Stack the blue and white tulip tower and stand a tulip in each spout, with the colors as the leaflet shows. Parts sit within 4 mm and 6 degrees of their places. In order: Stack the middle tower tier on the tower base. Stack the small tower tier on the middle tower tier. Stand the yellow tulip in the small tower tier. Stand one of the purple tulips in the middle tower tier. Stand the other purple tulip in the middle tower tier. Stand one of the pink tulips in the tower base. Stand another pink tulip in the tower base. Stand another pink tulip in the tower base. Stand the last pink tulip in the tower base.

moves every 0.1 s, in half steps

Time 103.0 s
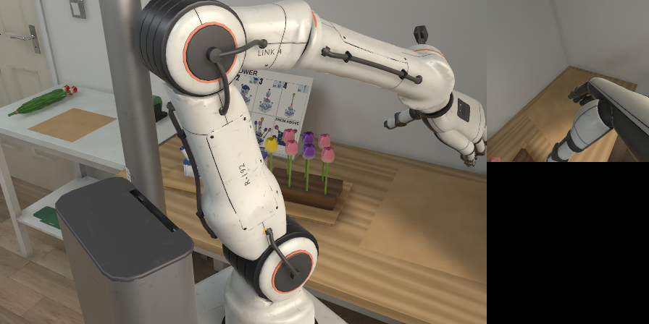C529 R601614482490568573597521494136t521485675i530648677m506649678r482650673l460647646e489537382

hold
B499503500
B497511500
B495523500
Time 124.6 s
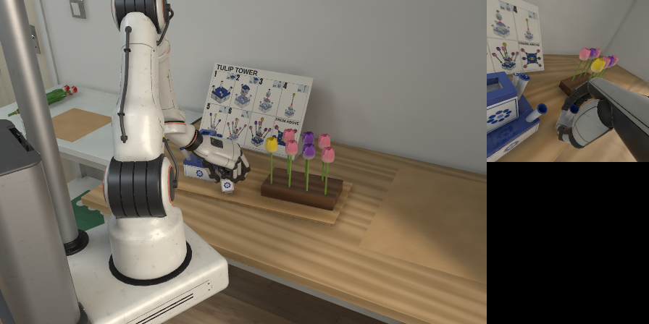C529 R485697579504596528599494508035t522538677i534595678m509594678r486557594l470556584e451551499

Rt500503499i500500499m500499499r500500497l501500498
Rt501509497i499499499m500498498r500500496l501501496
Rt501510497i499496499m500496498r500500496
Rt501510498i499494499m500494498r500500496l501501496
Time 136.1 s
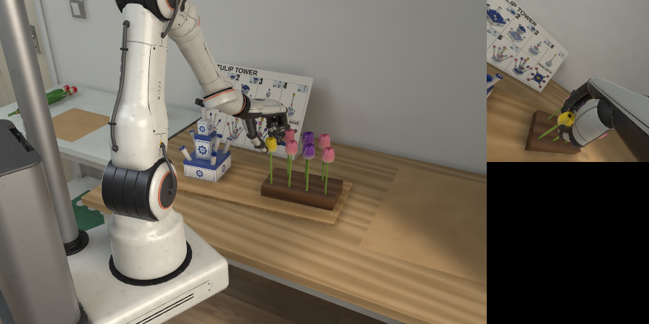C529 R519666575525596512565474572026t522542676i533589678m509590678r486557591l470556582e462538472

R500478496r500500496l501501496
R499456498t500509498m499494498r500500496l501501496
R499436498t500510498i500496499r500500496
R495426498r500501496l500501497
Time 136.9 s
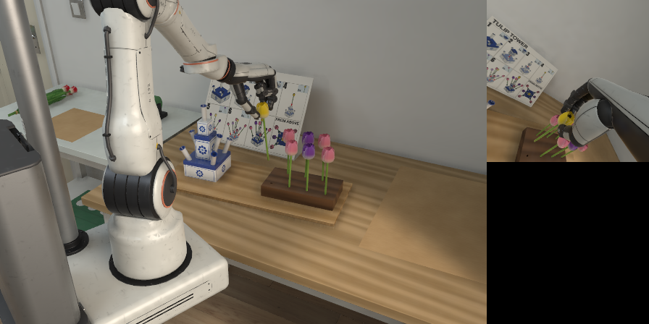C529 R512637580533593517563465569025t522542676i534588678m509589678r486558581l469558574e455534457

R446422535508506486500i499494498r500502498l500501498
R444426536506506490500
R440424540503506494500
R438426544501506497500t500514496r499502499
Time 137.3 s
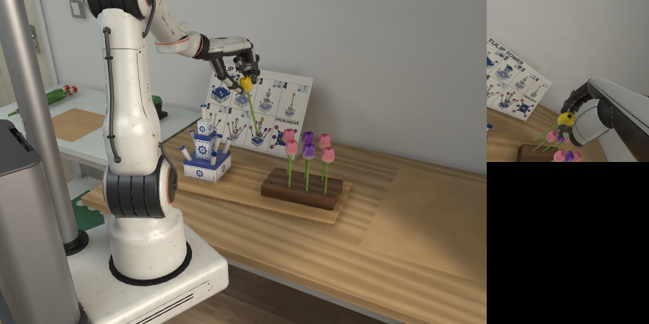C529 R500620588541589519564457564025t522542677i534587677m509589678r486560580l469559572e453534456

R439434546497504504500
R437436547497500506500
R435436548494498510500
R435440548492494514500
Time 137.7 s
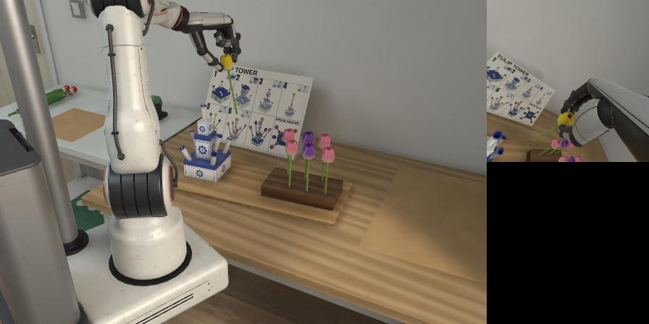C529 R485607599536592515566463565025t522542676i534587677m509589678r485561580l469559572e451535462

R434446551491492517500
R438454549491490517500
R444464543493492513500
R452476534497494506500
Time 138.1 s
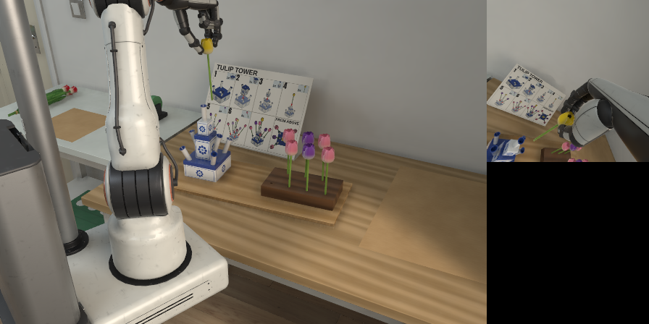C529 R472598609526596510566474571025t522542676i534587677m509589678r485561580l469559572e449537471

R464492525500496504500
R475504516
R489514509
R498516501
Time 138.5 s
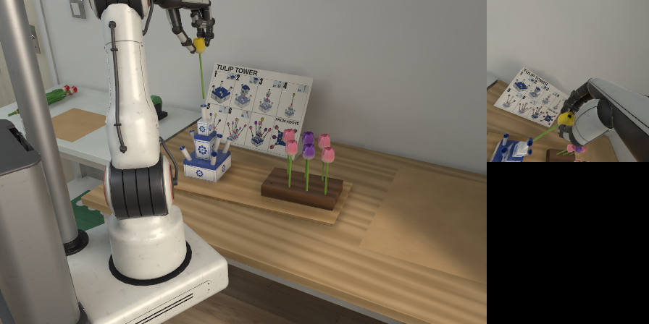C529 R467600613525596511565475572025t522542676i534587677m509589678r485561580l469559572e448538476

R501510497
hold
hold
hold
hold
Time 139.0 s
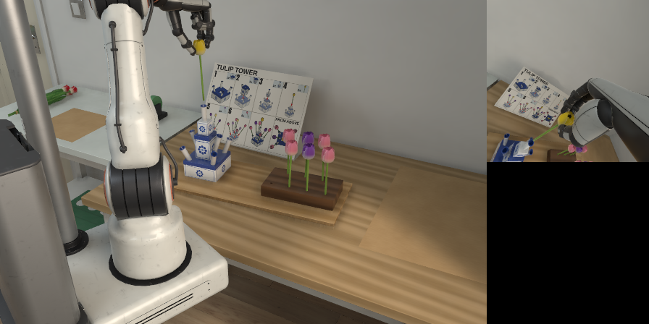C529 R467601613525596511565475572025t522542676i534587677m509589678r485561580l469559572e448538476

R500512500497500499500
R498526501496500497500
R498528501
R499522498
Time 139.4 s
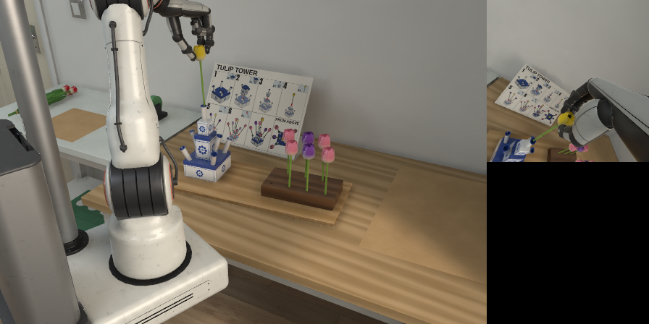C529 R467606613526596509565476572025t522542676i534587677m509589678r485561580l469559572e448539477

R501522497
R502528499
R503530501
R503532501498500501500
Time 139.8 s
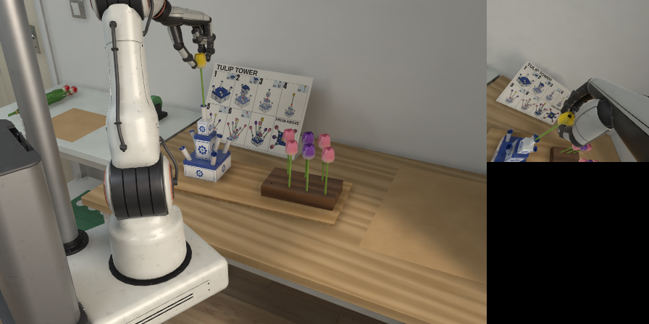C529 R467612614526596509565476572025t521542676i534587677m509589678r485561580l469559572e448539479

R503526501
R503522501
R503516498501500502500
R503512498
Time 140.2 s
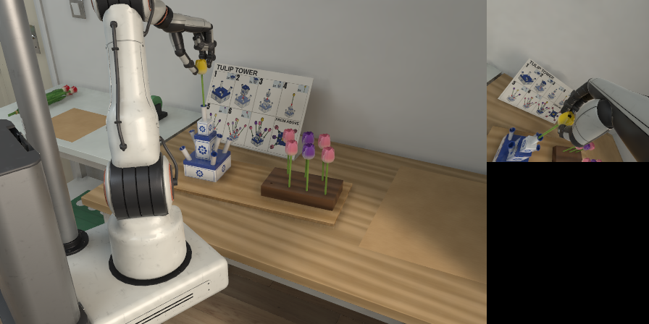C529 R467617614525596509565477572025t521542676i534587677m509589678r485561580l469559572e448540480

hold
hold
R501498497
hold
R502500499
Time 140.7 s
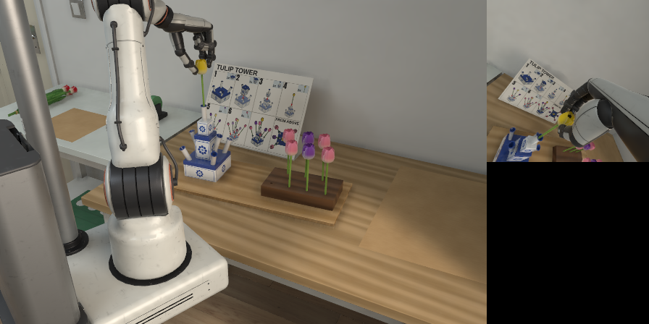C529 R467617614525597509565477572025t521542676i534587677m509589678r485561580l469559572e448540480

hold
R501498497
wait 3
Rt499513497i499495499
Rt500506499i500498500m500497499
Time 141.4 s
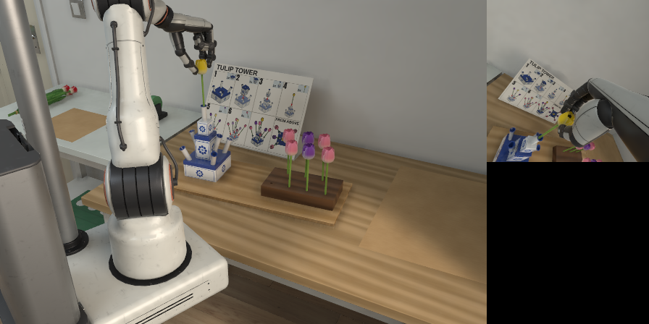C529 R467616614525597509565477572025t521542676i534587678m509589678r485561580l469559572e448540480

Rt500499500i500500499m500500501r501500500l499500500
Ri500501500m500501500
Rt500499500i500502500m500502500
Rt500498500i500503500m500502499
Rt500497500i500503500m500503500r499500500l501500500
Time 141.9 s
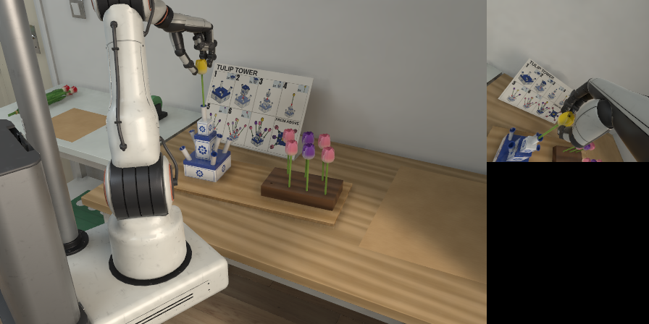C529 R467617614525597509565477572030t521539677i534590678m509592679r486561580l468559572e448540480

Ri500503500m500503500
Rt500499500i500503500m500503500r499499502l501500502
Rt500501500m500502499r500495505l502496504
Ri500502500r500497509l501498506
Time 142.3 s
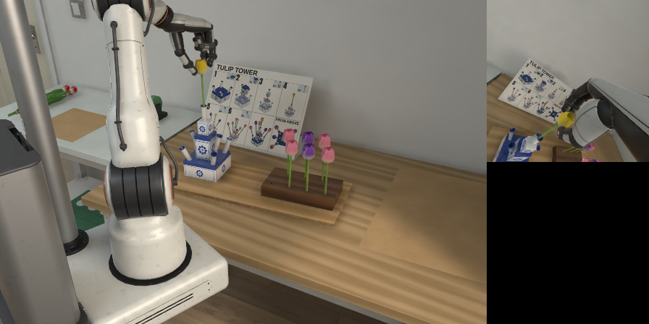C529 R467617614525597509565477572035t521538677i534593677m509595678r486558583l469557575e448540480

Rr500499505l502497505
Rr500500504l501499507
Rr500500503
Rl500501504
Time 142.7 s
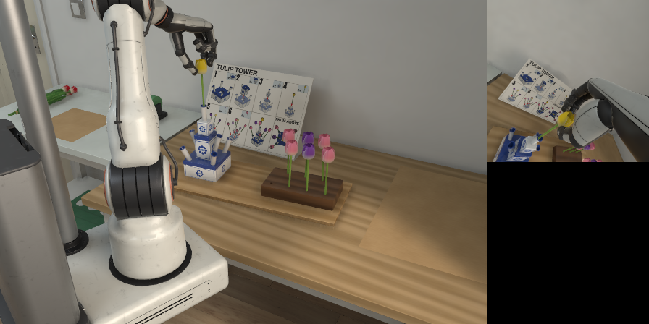C529 R467617614525597509565477572035t521538677i534594678m509595678r486557590l470555583e448540480

Rt500499500i500501500r500500503l500500502
R501488497t500493500i500507500m500506500r500500503
R500470496r500500503l501500501
R502456495
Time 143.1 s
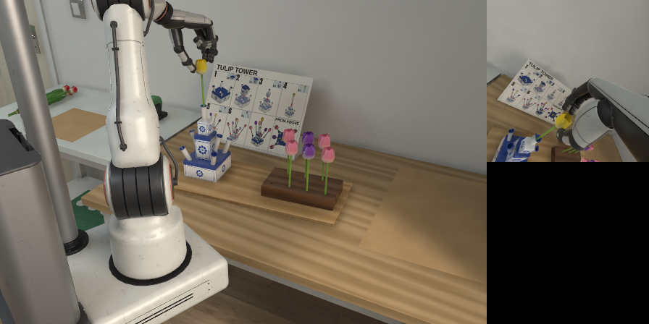C529 R467613614525596509565477572047t521532677i534601678m509601678r486557593l470555584e448540480

R505450493t501500500i500500501m500501500
R520460487t501498500i500502500m500502500
R536476475
R556498461500502500500
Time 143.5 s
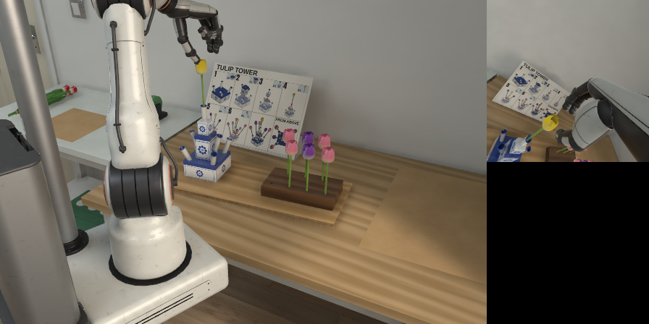C529 R473606611525596509565477572050t522531677i534602678m509603678r486557593l470555585e449538476

R572514453502504499500t500499500
R583528447502504499500
R585536443502506499500
R585542443500508500500
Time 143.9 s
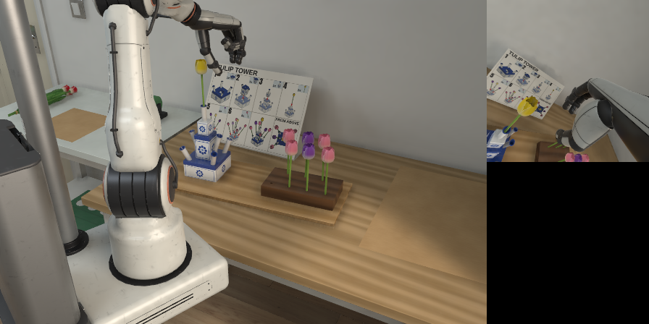C529 R491613599525596509568476570051t522530677i534603678m509603678r486557593l470555585e453535466

R580544446500508500500
R581546448501508497500
R580548446501508497500
R578548447502508499500
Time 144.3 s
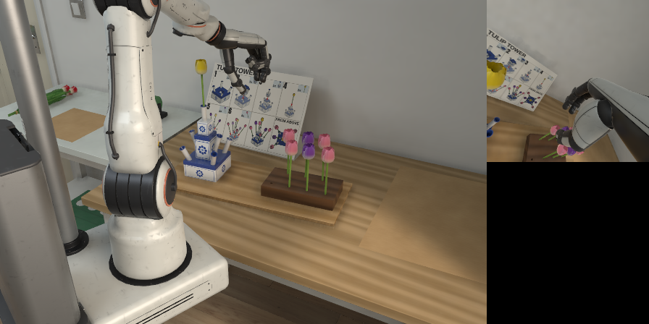C529 R506622589526596508571476566051t522530677i534603678m509603678r486557593l470555585e455534461

R578550447502508499500
R581552448501506497500
R579552449501506497500
R578554447503508496500
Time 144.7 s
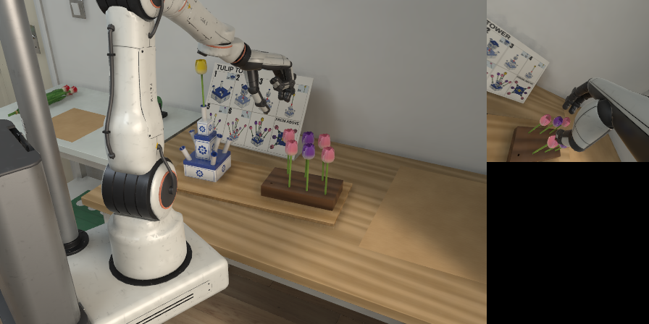C529 R526635577526596507574475562051t522530677i534603678m509603678r486557593l470555585e457534460

R578556447503508496500
R572554453502506499500
R570554454502506499500
R559548462501504497500
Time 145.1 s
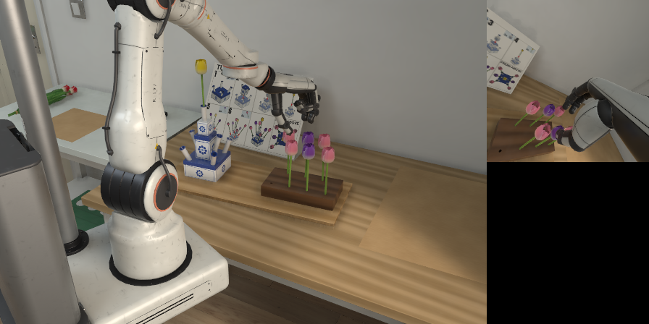C529 R540646568527596507577474559051t522530677i534603678m509603678r486557593l470555585e461535462

R545544470
R528534480
R513526490
R503516496
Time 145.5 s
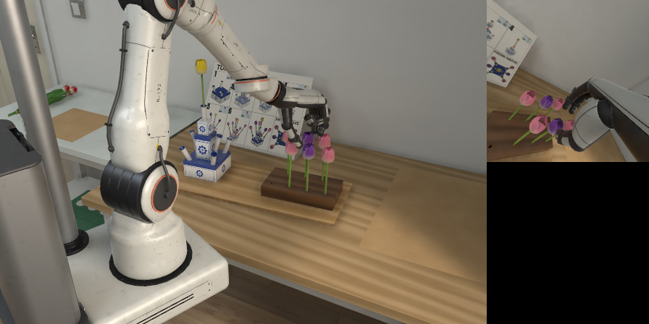C529 R547655564527596507577474559051t522530677i534603678m509603678r486557593l470555585e465536466

hold
R499498498
hold
hold
R497510499
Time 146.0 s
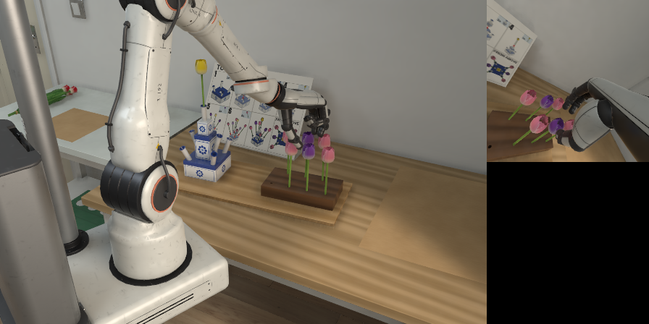C529 R547656564528596507577474558051t522530677i534603678m509603678r486557593l470555585e465536467

R496524497502502499500
R496532497
R497532499
R499528498
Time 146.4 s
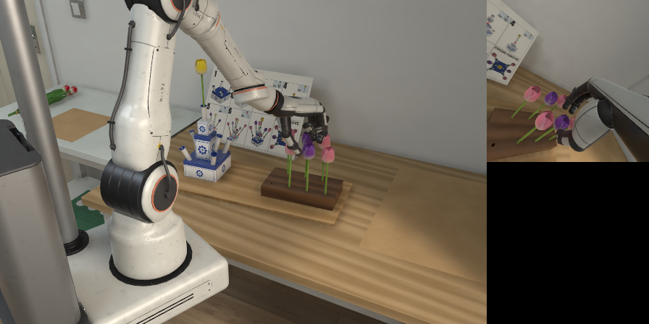C529 R546662564528596507577473558051t522530677i534603678m509603678r486557593l470555585e467538471

R501522497t500503500i500498500m500497500
R500512496t500508500i500493500m500492500
R500506496t500512500i500489500m500488500
Rt500511500i500489500m500488500
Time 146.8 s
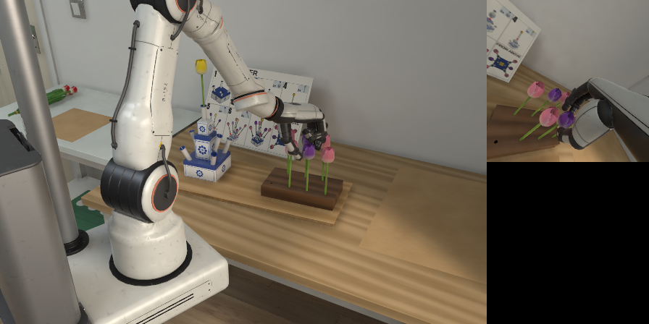C529 R546666564528596507577473558037t522537677i534596678m509595678r486557593l470555585e468539473

Rt500509500i500490500m500495500
R499498498t500498500i500496500m500500499
Rt499500499i500499500m500498499
Rt500505498i499499499m500495498r500500499l500500499
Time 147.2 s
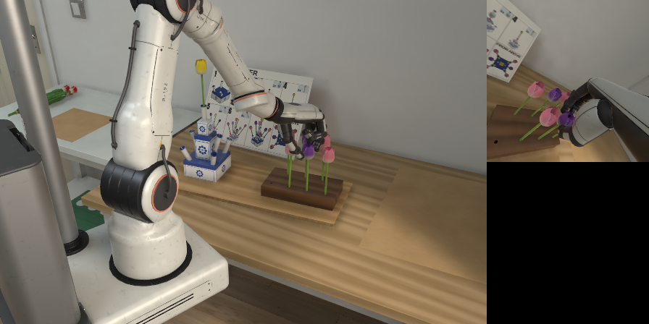C529 R546666564528596507577473558029t521540677i534589678m509591678r486557593l470555585e468539473

Rt501511498i499498499m500494499r500500496l501500496
R499494498t501511498i499497499
R499474498r500500496l501501496
R499450498m500494498r500500496l501501496
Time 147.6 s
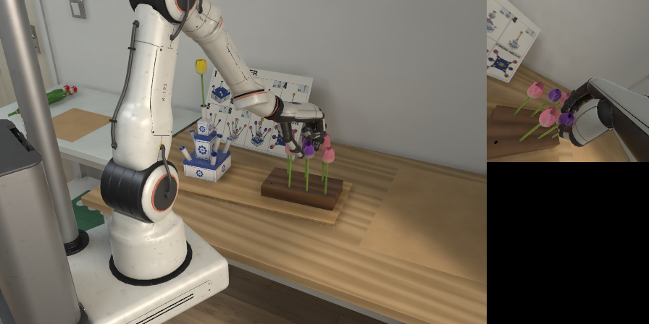C529 R546665564528596507577473558026t522542676i534589677m509591678r486557590l470556581e467538472

R497430495t501511497i499496499m500493498r500501496
R493418492498502501500r500501496l500501497
R482412489497504502500t501512497i499495499r500501496l500501497
R466414485494506501500t500513497m499492497r500501496l500501497
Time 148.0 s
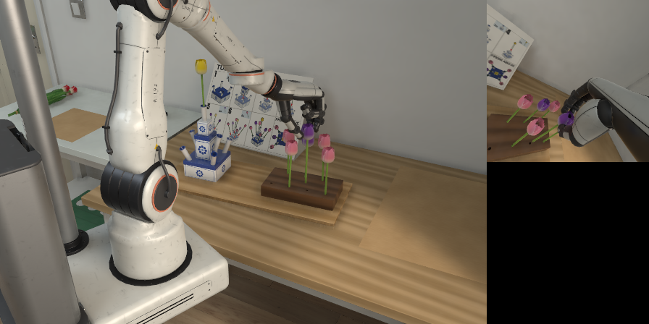C529 R544647563528596506578473556025t522543676i533589678m509590678r486558584l470557576e461535461

R447416479488508500500r500501496l500501497
R429422476484512500500l500501497
R415434479480516502500r499502498l500501498
R406444484477518504500
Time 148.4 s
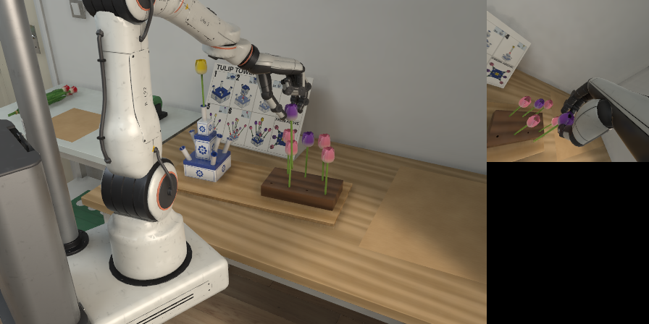C529 R530630558529596495583477551025t522543677i533588678m509590678r486559580l469559573e454533450

R401454491477516504500
R398460498477514504500
R393466505477512504500
R392472512479508503500
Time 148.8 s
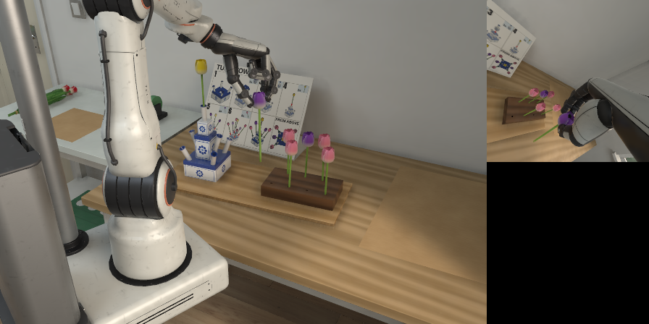C529 R508621557527594479588485545025t522543677i533588678m509590678r486560580l469559572e453533452

R395478522483504503500
R396482531486500503500
R396486540488494502500
R400490547489490501500
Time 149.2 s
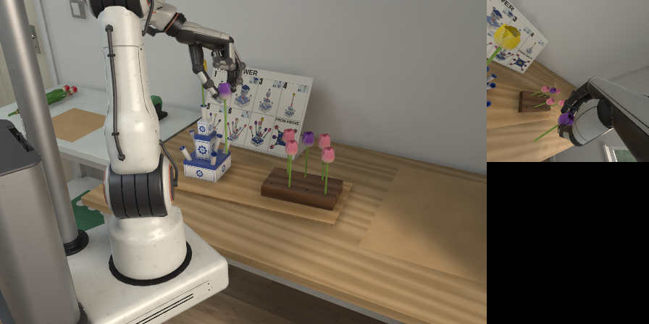C529 R485616563527591470588489547025t522543677i533588678m509590678r486560580l469559572e451535462

R404494554493486499500
R410496560496480497500
R414498567501476497500
R418500574503472498500
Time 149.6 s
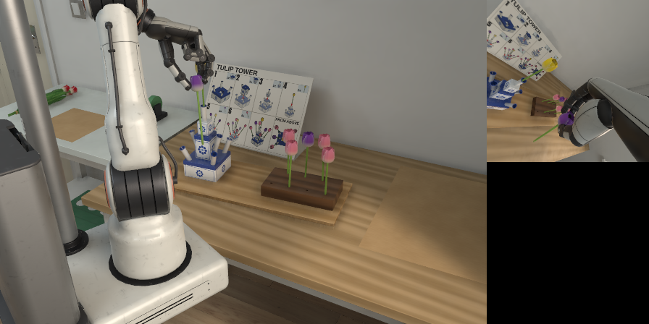C529 R465615577534589471580489559025t522543677i533588678m509590678r486560580l469559572e445538473

R424504577507468496500
R429506579508464493500
R438508578509462492500
R445510581512464493500
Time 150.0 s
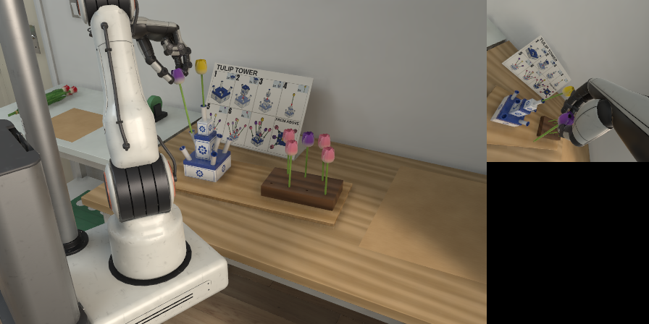C529 R450616594545588484562483577025t522543677i533588678m509590678r486560580l469559572e439541481

R448512587513466495500
R452518591510468494500
R462522588509474495500
R471526583510482497500
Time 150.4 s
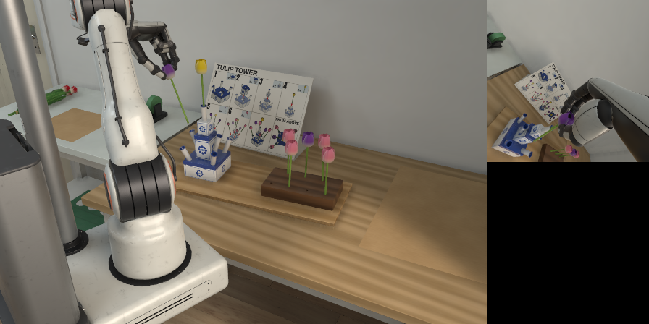C529 R440620614551586499543476587025t522543677i533588678m509590678r486560580l469559572e435547490

R483528564508490498500
R495532544504494500500
R505528520
R507524505
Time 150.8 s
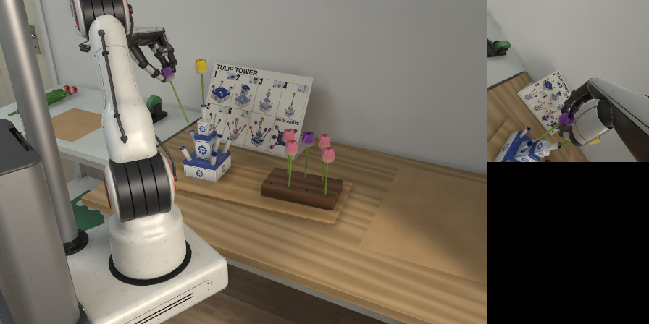C529 R438626625552586503539474588025t522543677i533588678m509590678r486560580l469559572e433552497

R505514497
hold
hold
hold
hold
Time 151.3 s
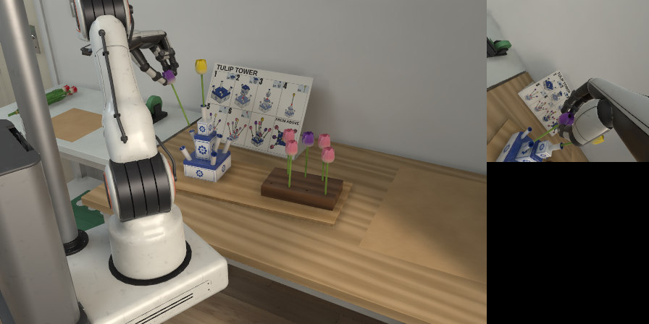C529 R438628625551586504538473588025t522543677i533588678m509590678r486560580l469559572e433552497

hold
R502500499
hold
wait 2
R505510493502500499500
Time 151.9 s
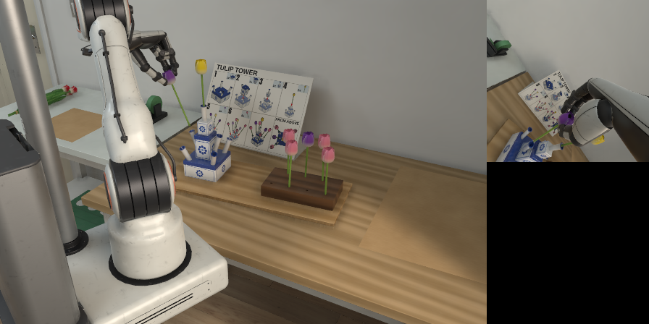C529 R439629625551586504538473588025t522543677i533588678m509590678r486560580l469559572e433552497

R509520491t499513497m500493498r500501499
R509524491
R508520493
R509524495
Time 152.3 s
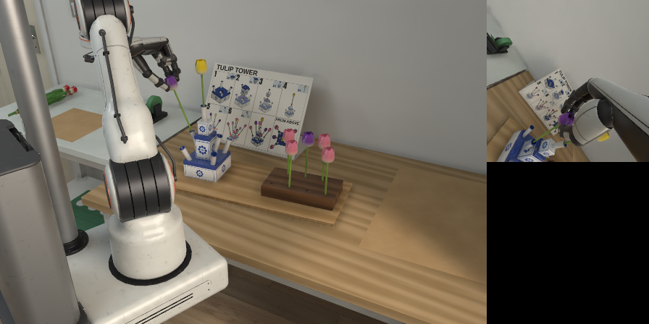C529 R440634624552585504538472588025t521543677i533588678m509590678r486561580l469559572e433552497

R509526500499500498500
R508532502497500495500
R505532504496500493500
R501530502496500493500
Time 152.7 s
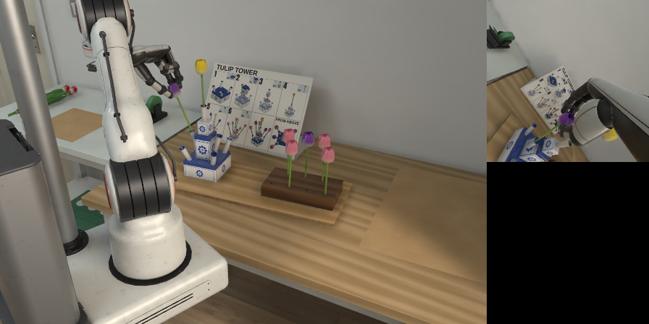C529 R442640624554584503537473589025t520543677i533588678m509590678r486561580l469559572e432555500

R500526500499500494500
R500518500
R502512499501498497500
R501504497t502513497m500492497
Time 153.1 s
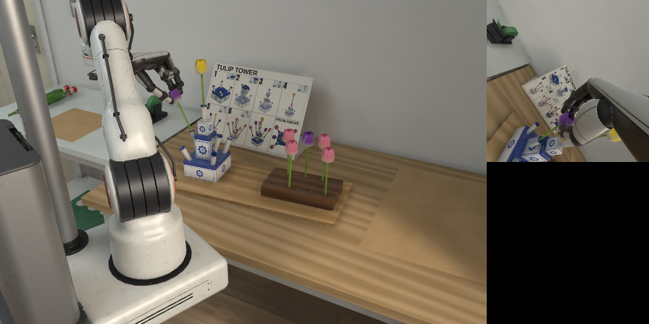C529 R442645625557582502536473589025t520543677i533588678m509591679r486561580l469559572e431557502

R501504497500500500500
hold
R503502498
hold
